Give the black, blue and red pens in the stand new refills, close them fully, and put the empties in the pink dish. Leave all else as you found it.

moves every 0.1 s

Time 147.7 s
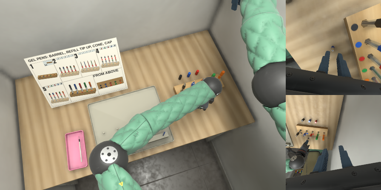C568 R597668411519595476579500562029e581613295 L570753335500600500532500595020e474666258

L500466509500518500500e505487504
L500463511500522500500
L499463514500525500500
L497467516500526500500
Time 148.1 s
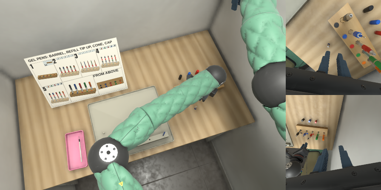C568 R597668411519595476579500562029e581613295 L569739341500600500562500579020e475658260

L496470518500527500500
L494474521500527500500e512492506
L492480523500527500500e514495507
L490485524500526500500e516500508
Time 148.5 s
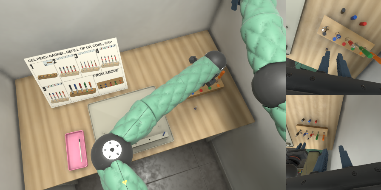C568 R597669411519595476579500562029e582613295 L567729351500600500588500548020e478653261

L490491523500524500500
L491495520501519500500
L493499514501513500500
L496498507501507500500
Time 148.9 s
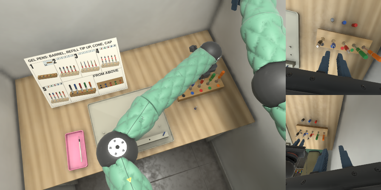C568 R597669411519595476579500562029e581613295 L564728359500600500597500525020e482653263

L498498501
L499498499
hold
hold
L500505499
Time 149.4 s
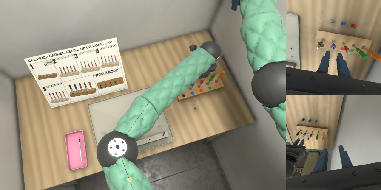C568 R597668411519595476579500562029e581613295 L564728360500600500597500524020e482653263

L500512499
L499519498
L499522498e510517504
L500520498
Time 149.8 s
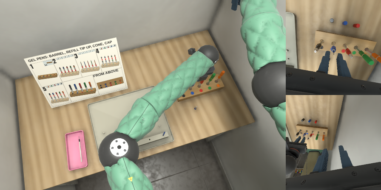C568 R597669411519595476579500562029e581613295 L563736360500600500597500524020e483658263

L500515499
L500508498
hold
hold
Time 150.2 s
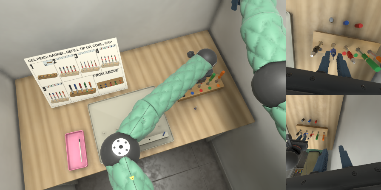C568 R597668411519595476579500562029e581612295 L564741360500600500597500524020e483660263

L499498499500500500480
hold
hold
hold
